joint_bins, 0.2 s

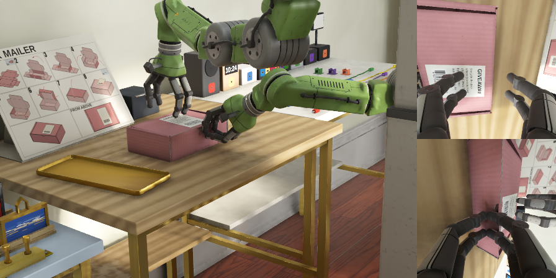R joints -40 -36 42 93 -21 -67 67, 489 -30 829, 83 0 -56, 56 0 83, 0, tips 19 -5 146, 18 7 146, -18 6 147, -18 -7 146. L joints -22 32 38 34 38 -119 -118, 636 -16 877, 13 0 -99, 99 0 13, 76, tips 18 44 147, 18 -49 147, -18 -46 147, -18 44 146. Torso joints 672. Base. Camera -559 1241 1316, 61 -73 -29, -77 -63 -3

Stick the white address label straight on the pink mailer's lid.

127 127 128 129 128 128 129 0 128 128 128 128 128 128 128 129 128 128 128 128 132 152 104 115 118 147 115 147 128 128 128 128 128 128 128 128 128 128 128 128 128 128 128 128
